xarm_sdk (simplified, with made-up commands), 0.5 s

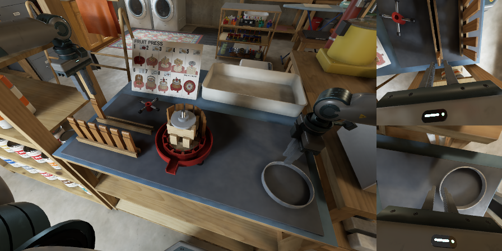R 559 -245 61, 1 0 -100, -100 1 -1, 24. L 567 605 173, 0 0 -100, -100 1 0, 29. Base. Head 17 46. Camera 132 24 583, 66 20 -72, 29 -96 0
right.set_servo_cartesian([558.8, -244.6, 60.5, -179.6, 0.0, -90.3])
right.set_gripper_position(158)
left.set_servo_cartesian([566.7, 604.9, 173.3, 179.9, 0.1, -90.3])
left.set_gripper_position(191)
base.move(0.0, 0.0, 0.0)
head.move(16.6, 45.9)

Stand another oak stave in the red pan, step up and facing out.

right.set_servo_cartesian([558.8, -244.5, 60.4, -179.6, 0.0, -90.3])
left.set_servo_cartesian([568.6, 601.4, 144.6, 179.8, 0.1, -90.3])
base.move(0.0, 0.1, 0.0)
